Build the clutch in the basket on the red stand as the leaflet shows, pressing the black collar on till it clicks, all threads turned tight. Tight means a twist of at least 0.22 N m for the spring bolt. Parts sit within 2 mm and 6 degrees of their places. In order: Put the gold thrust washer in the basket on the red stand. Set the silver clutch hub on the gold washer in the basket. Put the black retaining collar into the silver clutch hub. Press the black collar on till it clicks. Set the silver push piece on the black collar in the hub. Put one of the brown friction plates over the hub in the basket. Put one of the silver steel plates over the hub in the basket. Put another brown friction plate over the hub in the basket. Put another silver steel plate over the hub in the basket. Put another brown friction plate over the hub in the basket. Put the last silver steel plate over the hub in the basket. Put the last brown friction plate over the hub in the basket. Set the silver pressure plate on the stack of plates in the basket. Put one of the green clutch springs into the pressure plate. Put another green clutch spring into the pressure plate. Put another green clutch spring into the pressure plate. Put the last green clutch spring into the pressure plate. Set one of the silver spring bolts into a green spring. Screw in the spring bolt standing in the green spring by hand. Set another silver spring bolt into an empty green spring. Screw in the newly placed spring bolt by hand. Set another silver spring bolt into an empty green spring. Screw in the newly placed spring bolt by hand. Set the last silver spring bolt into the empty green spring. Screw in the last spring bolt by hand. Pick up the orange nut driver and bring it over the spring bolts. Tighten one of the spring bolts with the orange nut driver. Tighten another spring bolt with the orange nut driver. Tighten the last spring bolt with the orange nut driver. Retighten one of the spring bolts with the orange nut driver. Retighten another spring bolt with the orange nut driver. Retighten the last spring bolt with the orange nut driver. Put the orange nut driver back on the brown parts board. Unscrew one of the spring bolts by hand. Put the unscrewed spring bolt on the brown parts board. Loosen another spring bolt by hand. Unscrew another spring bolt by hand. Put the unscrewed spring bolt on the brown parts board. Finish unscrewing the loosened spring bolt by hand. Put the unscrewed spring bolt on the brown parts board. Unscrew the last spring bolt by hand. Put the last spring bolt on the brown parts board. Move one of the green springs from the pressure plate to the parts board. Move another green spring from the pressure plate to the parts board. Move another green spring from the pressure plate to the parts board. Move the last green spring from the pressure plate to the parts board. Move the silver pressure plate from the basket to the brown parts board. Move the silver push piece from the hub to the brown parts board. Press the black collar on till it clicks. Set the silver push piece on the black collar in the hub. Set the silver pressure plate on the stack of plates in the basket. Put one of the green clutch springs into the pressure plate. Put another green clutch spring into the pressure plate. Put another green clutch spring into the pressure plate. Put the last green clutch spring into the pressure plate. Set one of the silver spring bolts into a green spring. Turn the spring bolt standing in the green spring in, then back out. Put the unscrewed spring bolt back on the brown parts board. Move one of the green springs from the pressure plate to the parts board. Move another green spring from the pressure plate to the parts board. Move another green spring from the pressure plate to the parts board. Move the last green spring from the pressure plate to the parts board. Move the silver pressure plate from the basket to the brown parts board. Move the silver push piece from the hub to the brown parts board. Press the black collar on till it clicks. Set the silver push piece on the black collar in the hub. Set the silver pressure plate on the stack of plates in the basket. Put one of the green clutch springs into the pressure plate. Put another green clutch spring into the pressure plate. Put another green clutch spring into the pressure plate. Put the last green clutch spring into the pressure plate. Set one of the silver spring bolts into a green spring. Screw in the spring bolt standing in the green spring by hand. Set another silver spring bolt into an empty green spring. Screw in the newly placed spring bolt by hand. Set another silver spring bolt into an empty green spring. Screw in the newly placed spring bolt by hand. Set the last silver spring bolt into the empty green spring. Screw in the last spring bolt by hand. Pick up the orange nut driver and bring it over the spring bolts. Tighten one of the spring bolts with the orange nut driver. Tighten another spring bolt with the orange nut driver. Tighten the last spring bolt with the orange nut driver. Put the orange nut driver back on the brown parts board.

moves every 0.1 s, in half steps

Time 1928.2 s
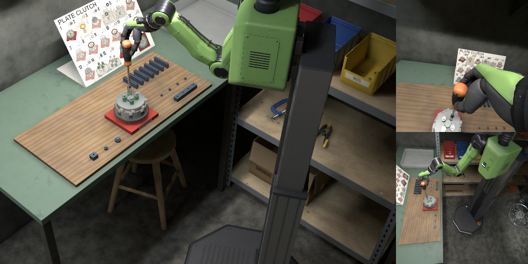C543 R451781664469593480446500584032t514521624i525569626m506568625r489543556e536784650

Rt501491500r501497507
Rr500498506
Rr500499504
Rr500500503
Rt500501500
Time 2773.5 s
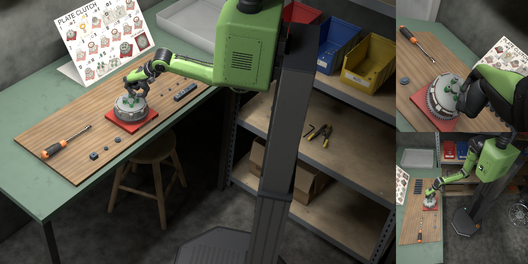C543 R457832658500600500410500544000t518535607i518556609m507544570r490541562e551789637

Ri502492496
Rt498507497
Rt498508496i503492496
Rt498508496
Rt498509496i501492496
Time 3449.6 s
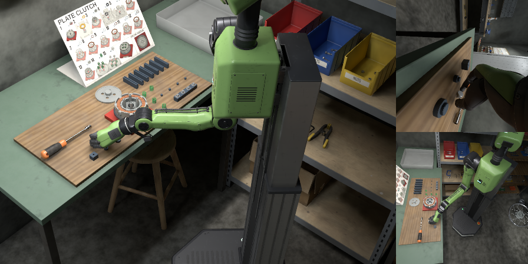C543 R421854620437556554436503423009t515530625i515566625m506543574r490540566e537817618

Rt500506500i500496500
Rt500505500i500496500
Rt500505500i500496500
Rt500503498i500497499
Rt501507497i501493498m500500498r500500498
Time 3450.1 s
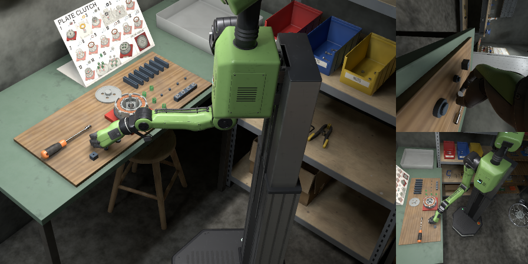C543 R421854620437556554436503423004t515534625i515564625m506543574r490540566e537817618

Rt502511496i502489497m500500497r500500497
Rt501512497m500500497
Rt501510497i501491497m500500497r500500497
Rt501506498i500495498m500500497r500500497
Rt501504499i500496499m500500497
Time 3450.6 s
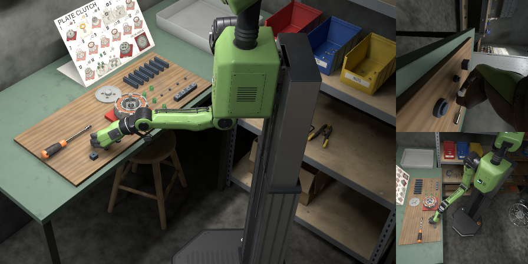C543 R421854620437556554436503423004t515535624i515563625m506544569r490540561e537817618

Rm500500497r500501498
hold
Rr500501499
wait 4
R500496500
R500490500
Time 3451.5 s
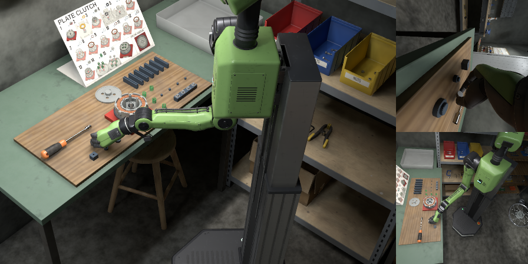C543 R421853620437556554436503423004t515534624i515563625m506544567r490542559e537817618

R500486500
R500484500
R500480500
R500474500
R500466500
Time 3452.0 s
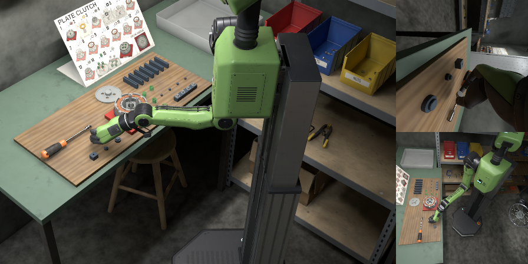C543 R421848620437556554436503423004t515534624i515563625m506544567r490542559e537817618

R500462500500500500500
R500466500
R500474500
R500484502
hold
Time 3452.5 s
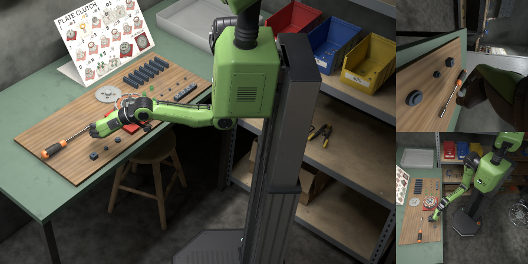C543 R421841621437556554436503423004t515534624i515563625m506544567r490542559e537817618

hold
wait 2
R502498504496502498500
R505494510492506498500
R509490520486510497500
R513488525482514497500
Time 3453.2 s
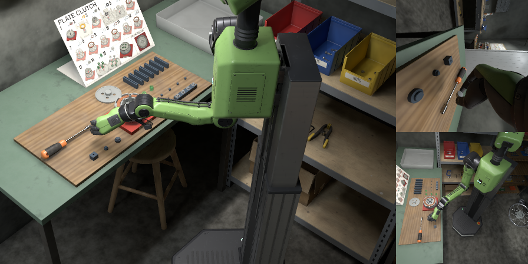C543 R422840623441561553432499426004t515534624i515563625m506544567r490542559e537817621

R516484527478518495500
R518484527478518495500
R518484527478518495500
R518484529480518497500
R516484529480520497500
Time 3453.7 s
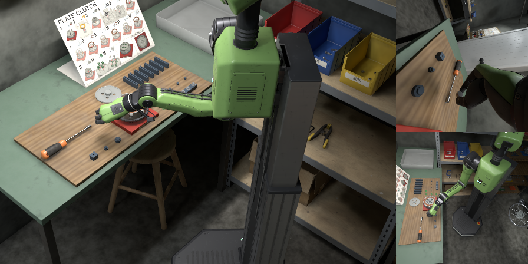C543 R427837630452573549421488439004t515534624i515563625m506544567r490542559e539816629

R516486527480520495500
R515484525480520495500
R515484525480520497500
R515484525480522497500
R517486525480522497500
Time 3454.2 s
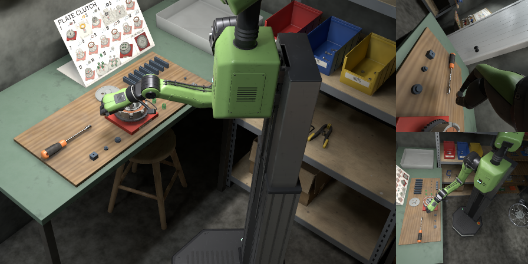C543 R432833636463583542411481458004t515534624i515563625m506544567r490542559e540814639

R517486525482522497500
R517488525482522497500
R515486523484522497500
R515488523484522497500
R515486521484522497500
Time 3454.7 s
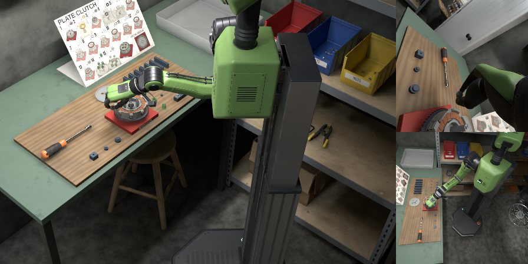C543 R437830642472590534405479479004t515534624i515563625m506544567r490542559e541811648

R517488521484524497500
R517488521484524499500
R517488521484524499500
R517490519484524499500
R517490519484524499500
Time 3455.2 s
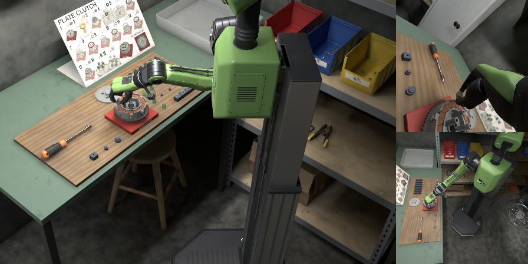C543 R441828646480595525402479503004t515534624i515563625m506544567r490542559e542808656

R519490519486524499500
R519490519486526499500
R517492519486526499500
R517494517486526499500
R517494517488524501500
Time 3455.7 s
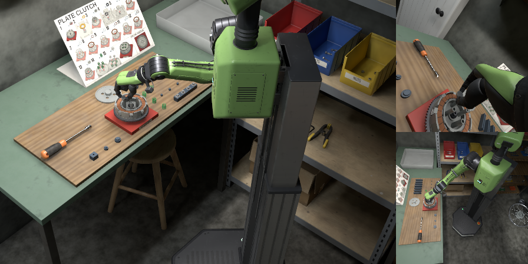C543 R446826651485598516406481527004t515534624i515563625m506544567r490542559e543804663

R517496517488524501500
R517500519488526501500
R515502519488526501500
R513504519488526501500t500505499
R511508517490526501500
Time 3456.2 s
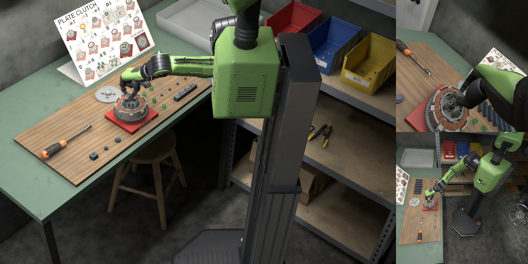C543 R450826655487599508414485550004t515534625i515563625m506544567r490542559e544800668

R509508514492520500500
R507506510494514500500
hold
R500500502
hold
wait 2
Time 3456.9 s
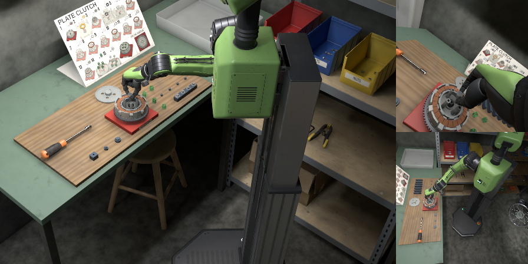C543 R451827657488599505419487557004t515534625i515563625m506544567r490542559e544799669

R500504500500502498500
R500508500498504496500
R498514500498504496500
R498516500498502496500
R500522500
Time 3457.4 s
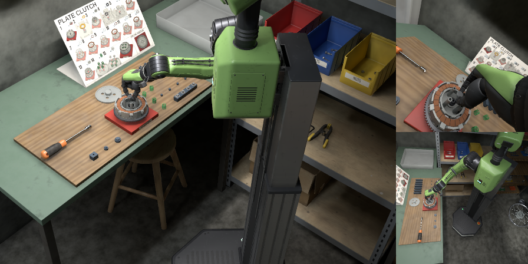C543 R451830657490599504420490559004t515534625i515563625m506544567r490542559e544801667

R502524500500496498500
R502522500500494500500
R500516500
R500508500500498500500
R500502498500498500500
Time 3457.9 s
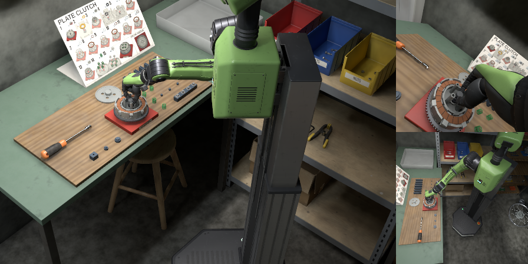C543 R451835657491600504418490557004t515534625i515563625m506544567r490542559e545801666

hold
hold
hold
R500502500
R500504500
R500506500500498500500
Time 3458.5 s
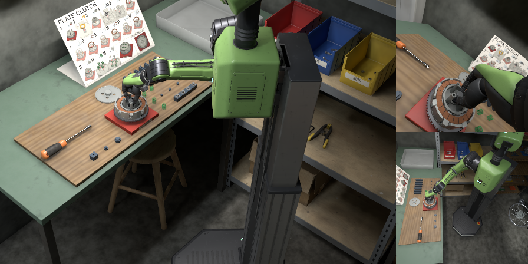C543 R451835657491599503418490556004t515534625i515563625m506544567r490542559e546801666

R500508500
hold
hold
hold
hold
hold
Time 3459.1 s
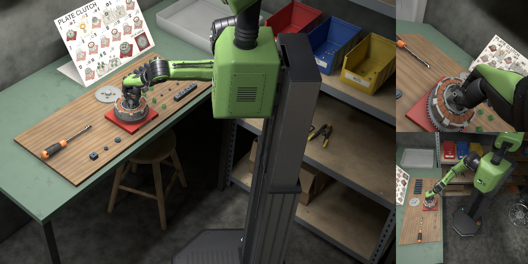C543 R451836657491600503417490555004t515534625i515563625m506544567r490542559e546801666

R500502500
R500504500500498500500
R500508500
R500510500500498500500
R500508500500498500500
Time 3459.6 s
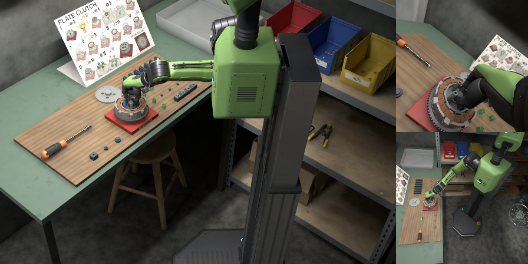C543 R451837657491600503417490554004t515534625i515563625m506544567r490542559e547801666

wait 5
Rt500502499i500498499
Rt500499500i500499500
Rt500498500i500502500
Rt500497500i500503500
Rt500496500i500504500
hold
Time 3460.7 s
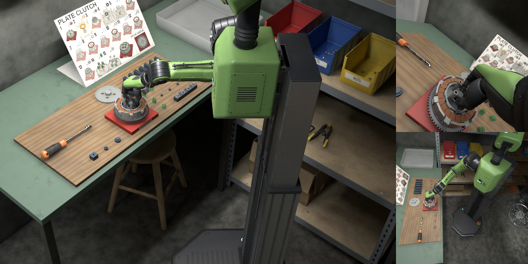C543 R451838657491600503416490554008t515531625i515566625m506544567r490542559e547801666

Rt500497500i499500500
Ri500499500
hold
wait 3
R500494500500502500500
R500486500500504500500
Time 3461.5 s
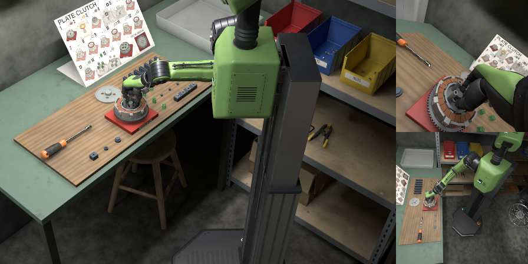C543 R451837657491600503417490555011t515528625i515566625m506543567r490542559e547801666

R500476500500506500500
R500472498500506500500t500499500m500500501r500500501
R500468500500508500500t500498500m500500502r500499503
R498462500500510500500t500499500m500501504r500499505
R498460500500512500500m500501504r500499505
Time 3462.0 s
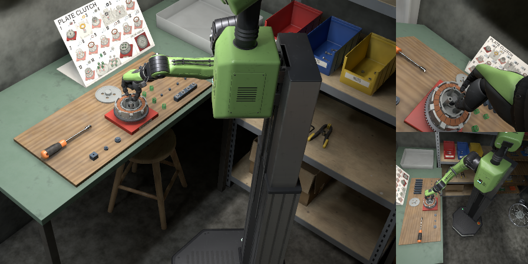C543 R451829657490599504421490561013t515527625i515566625m506544570r490541563e544801667

R500460500500510500500m500501503
R500470500500508500500m500500502
Rm500500502r500500501
R500496500
Rm500500502
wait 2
R500496500
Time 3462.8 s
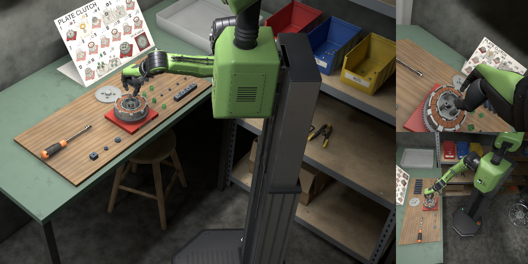C543 R451824657491599505424490564013t515527625i515566625m507544574r490540566e540801667

R500482500e500482498
R500466500e500464498
R500458500e502454500
R502464500e502462500
R500476500e500478500
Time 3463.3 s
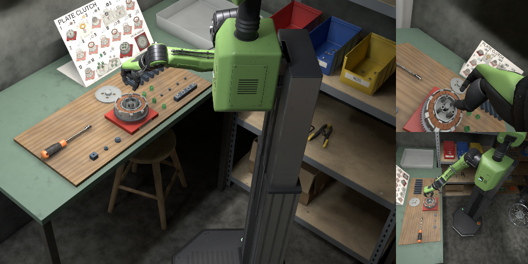C543 R451816657491599505424490564013t515527625i515566625m507544574r490540566e540793667

R500492500
hold
hold
hold
R492504508500504500500t500495500i499505500
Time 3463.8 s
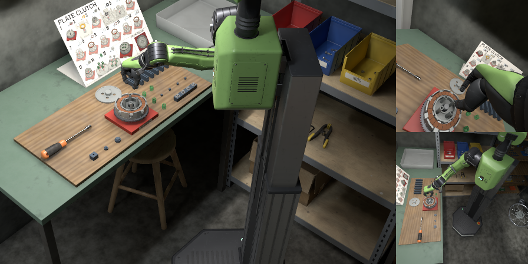C543 R451816657491599504424490564013t515527625i515566625m507544574r490540566e540792667

R483514519500508498500t500494500i499506500
R468528538500514496500i500505500
R455540553500518496500
R446548567498522496500
R444550573498524496500
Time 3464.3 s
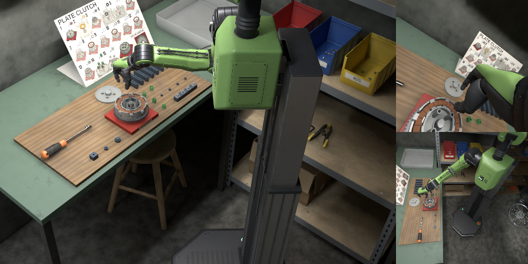C543 R441825669495600504434493575022t514521625i515572625m507544574r490540566e533793666

R444548577498526496500
R446548579496526496500
R450544579496526496500
R456540573496522496500
R469528556498516498500
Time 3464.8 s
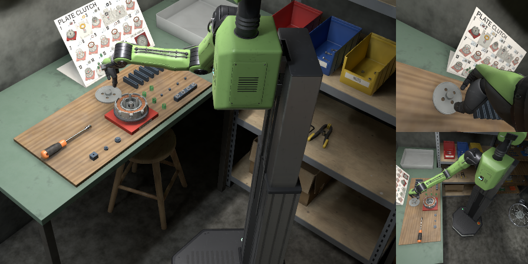C543 R428837688500600501451499587022t514521625i515572625m507544574r490540566e517792664

R482516537498510498500
R493504520500506500500
R498500508
hold
hold
hold
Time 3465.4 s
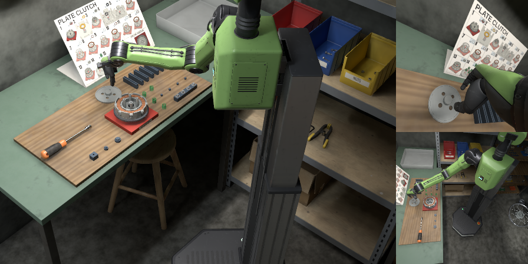C543 R427838691500600500455500589022t514521625i515572625m507544574r490540566e513791664

R498508500500498500500
R496518498500494500500
R492532496500488500500
R490542497500484500500
R492544496500484500500
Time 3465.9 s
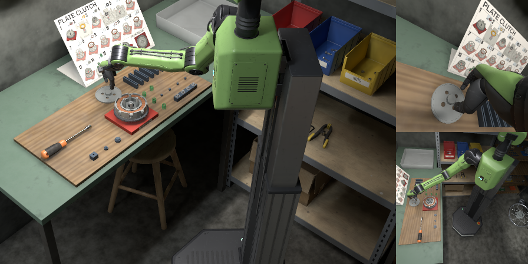C543 R425844691500600500448500586022t515521625i515572625m507544574r490540566e512792662

R494542496500486502500
R498532498500488502500
R500524500
R500512500500496500500
hold
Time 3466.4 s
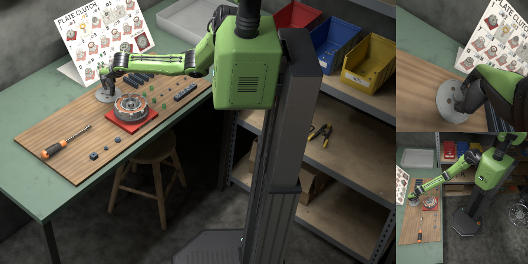C543 R424852691500600500441500581022t515521625i515572625m507544574r490540566e513793660

hold
Rt501505500i500496500
Rt501506500i500495500
Rt500506500i499495500
Rt500505500i500495500
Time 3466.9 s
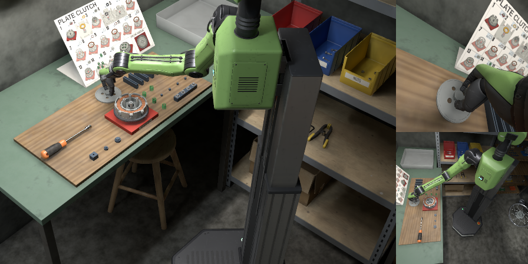C543 R424852690500600500441500581014t515526625i515567626m507544574r490540566e513793660

Rt500499500i500495500
Ri500494500
Rt501507498i501494498r500500499
Rt501512497i502491497m500500497r500500497
R500498500t501511498i501494498
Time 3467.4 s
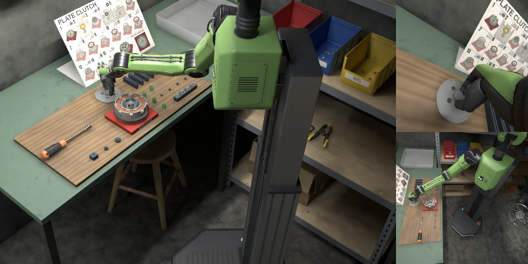C543 R424852691500600500441500581012t515527624i516564625m507544573r490540564e513793660

R500488500500502500500i501493498m500500497r500500497
R500478498500506500500m500500497r500500497
R500470498500508500500t500509498i501491498m500500497
R502466494500506500500i500497499m500500497r500500497
R505456486502502502500t500503499i500498499m500500497r500501497
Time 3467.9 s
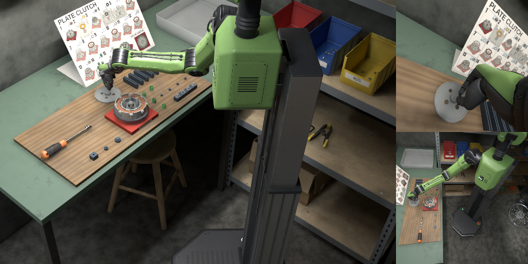C543 R425845690500600500445499583000t516537622i516556623m507544568r490540560e513792661

R509452475502498502500t499498502i499502502m499499506r500500506
R507466478t499498502i499503503
R503486488t500500502i500502502
Rt500504500i500496500
Rt500505500i501494500
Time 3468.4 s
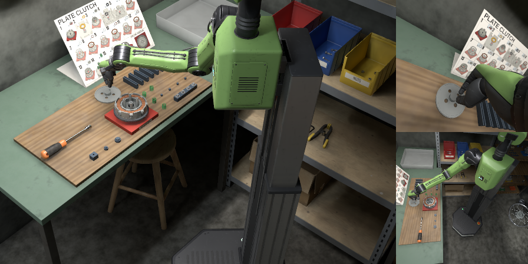C543 R426839686499600501444498583000t515538624i516557626m506543574r490540566e515793662

R500500500500500500500t500505500
Rt500504500i501495500
Rt500502499i500496499
Rt501509497i502489496m501500498r500500498
Rt501514495i502485494m501500497r500500497
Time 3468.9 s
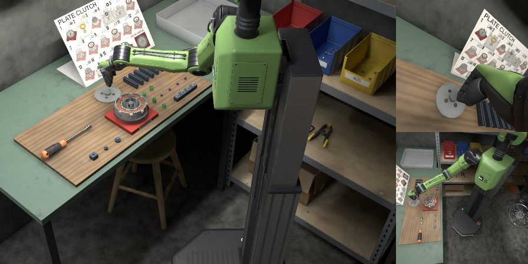C543 R426839686499600501444498583000t515541624i517551625m506543573r490540565e515793662

Rt501505499i501495499m500500497r500500497
Rm500500497r500500497
Rt501504499m500500497r500500497
R498502500t500503499i500497499
R496508504t500496499i499505500m500500501r500500501
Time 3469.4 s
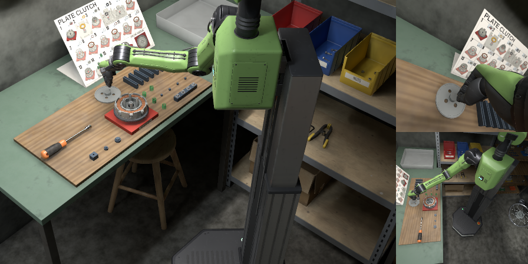C543 R426840687499600501444498583000t515539625i517551625m506543569r490540561e515793662

R494514508t500486500i498519502m500500504r500500504
R493518512500502498500t500481499i499521500m500500505r500500505
R493520512498502498500t500484500i499520500
R493520510
R495522510t500497500i499505499
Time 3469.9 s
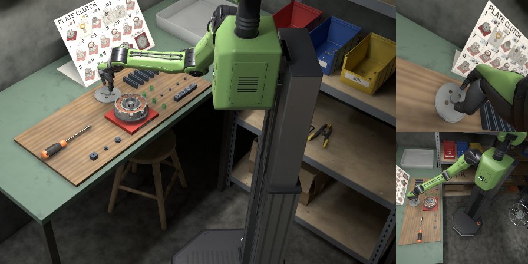C543 R424845689500600500444500583023t515520624i515573626m506543574r490540566e512792661

R496520508500498500500
R498520504t500501500i500500499
R500518502500496500500t500501500
R500516500500496500500
R502516500500496500500
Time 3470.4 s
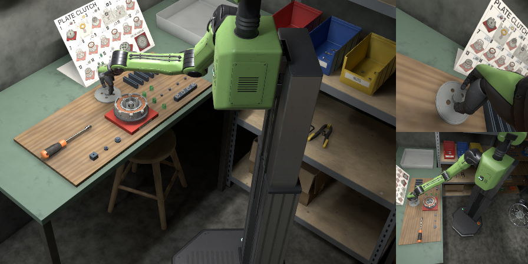C543 R423850690500600500442500582022t515521624i515573625m506543574r490540566e511793660

R500516500500496500500
R500516500500496500500
R500512500
R500506500500498500500
hold
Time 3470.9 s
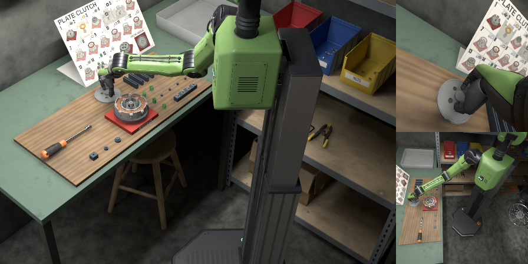C543 R423853690500600500440500580022t515521624i515573625m506543574r490540566e511793659

hold
Rt500501500i500499500
Rt500504500i500496500
Rt500504500
Rt500504500i500496500
Rt500504500i500496500
Ri500496500
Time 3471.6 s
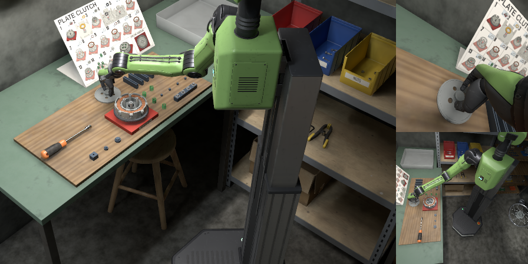C543 R423853690500600500440500580016t515525624i515569625m506543574r490540566e511793659

Rt500499500i500496500
Ri500496500
Ri500496500
Rt500499500i500498500
Rt500507499i500495499r500500499
Rt501515497i501488496m500500497r500500497
Rt502521494i503481493
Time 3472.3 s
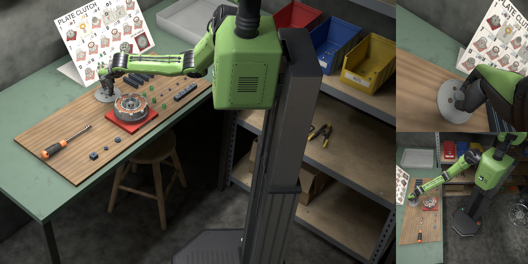C543 R423853691500600500440500580012t515526624i515564625m506543573r490541565e511793660

Rm500500497r500500497
Rt502520494i503481493m500500497r500500497
R500500498m500500497
Rm500500497r500500497
Rm500500497
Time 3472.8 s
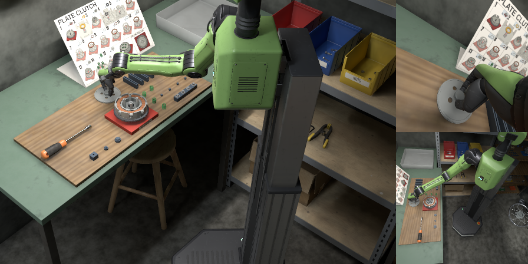C543 R423853690500600500440500580011t515527624i515563625m507543568r490541560e511793659

Rm500500497r500501497
hold
Rm500500497r500501498
hold
R500496500m500501498r500501499
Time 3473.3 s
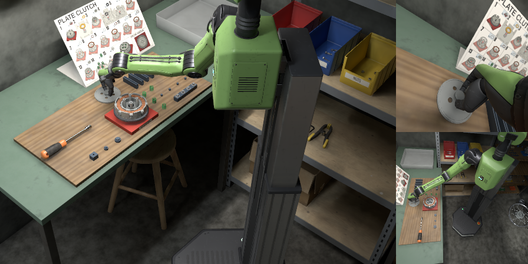C543 R423853690500600500440500580011t515527624i515563625m507544564r490542557e511793659

R500488500500502500500
R500478500500506500500
R500468500500508500500
R500464500500508500500
R498464500500508500500
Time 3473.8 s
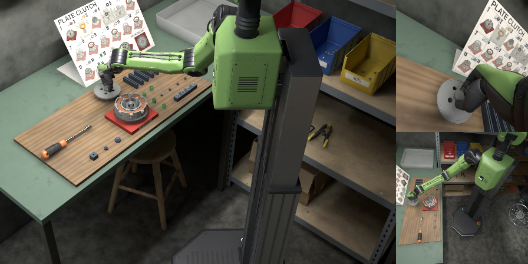C543 R424846691500600500444500583011t515527624i515563625m507544563r490543556e512792661

R498474498500506500500
hold
hold
hold
R500498500 B500500498
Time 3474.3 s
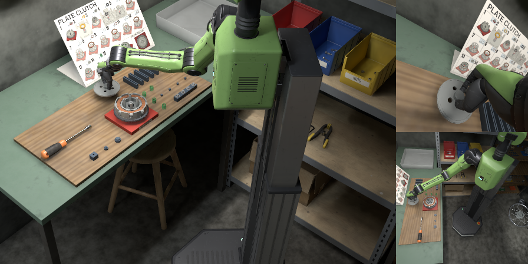C543 R423844690500600500446500584011t515527624i515563625m507544563r490543556e511792661

B500500489
B500500479
B500500476
B500500485
hold
